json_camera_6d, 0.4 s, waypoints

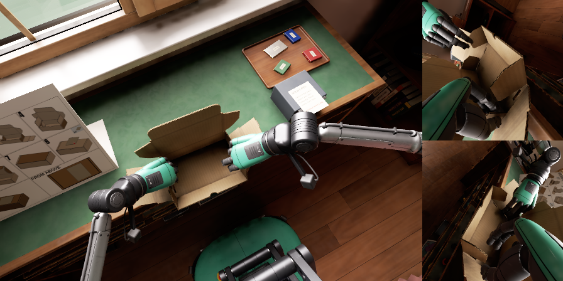R 84 53 644, -5 11 99, -94 34 -8, 34, tips 15 22 124, 24 71 125, 6 72 125, -9 40 66, -22 39 59. L -133 98 687, -9 -7 99, -95 30 -7, 0, tips 14 -37 124, 25 -49 125, 6 -50 125, -10 -43 56, -22 -42 51. Base. Camera 1476, -5 -36 -93
{"right": {"position": [0.084, 0.053, 0.644], "rotation": [0.347, 0.934, -0.088, -0.937, 0.341, -0.081], "gripper": 0.034, "thumb": [0.015, 0.022, 0.124], "index": [0.024, 0.071, 0.125], "middle": [0.006, 0.072, 0.125], "ring": [-0.009, 0.040, 0.066], "little": [-0.022, 0.039, 0.059]}, "left": {"position": [-0.133, 0.098, 0.687], "rotation": [0.293, 0.952, 0.090, -0.952, 0.300, -0.069], "gripper": 0.000, "thumb": [0.014, -0.037, 0.124], "index": [0.025, -0.049, 0.125], "middle": [0.006, -0.050, 0.125], "ring": [-0.010, -0.043, 0.056], "little": [-0.022, -0.042, 0.051]}, "base": [0.000, 0.000, 0.000]}

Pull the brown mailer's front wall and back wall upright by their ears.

{"right": {"position": [0.091, 0.067, 0.666], "rotation": [0.318, 0.944, -0.091, -0.947, 0.313, -0.069], "gripper": 0.035, "thumb": [0.015, 0.022, 0.124], "index": [0.024, 0.072, 0.125], "middle": [0.006, 0.071, 0.125], "ring": [-0.010, 0.040, 0.066], "little": [-0.022, 0.039, 0.060]}, "left": {"position": [-0.133, 0.100, 0.690], "rotation": [0.293, 0.953, 0.081, -0.952, 0.298, -0.070], "gripper": 0.000, "thumb": [0.019, -0.058, 0.115], "index": [0.019, -0.035, 0.119], "middle": [0.005, -0.044, 0.122], "ring": [-0.011, -0.043, 0.056], "little": [-0.021, -0.041, 0.051]}, "base": [0.000, 0.000, 0.000]}
